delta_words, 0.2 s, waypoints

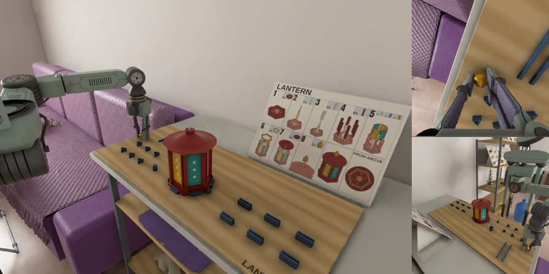R -275 444 960, 0 100 -1, 94 0 -35, 25. Base. Camera 480, 0 43 90, 100 0 0

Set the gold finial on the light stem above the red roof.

R right 7 up 27 near 9 tipaway 0 close 25 B499500500
